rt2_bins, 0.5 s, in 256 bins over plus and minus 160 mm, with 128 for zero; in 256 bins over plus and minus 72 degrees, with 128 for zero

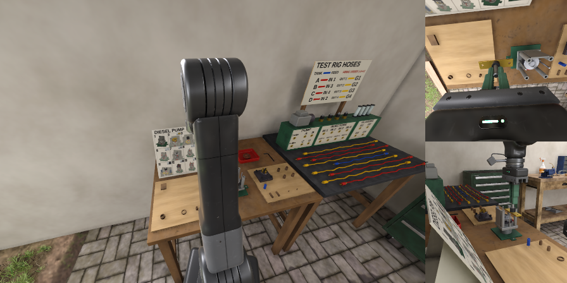R 477 97 201, 0 0 -100, 37 -93 -1, 10. Base. Camera -81 12 700, 83 11 -55, 13 -99 0

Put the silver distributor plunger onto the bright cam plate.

0 137 43 127 128 128 128 254 128 128 128
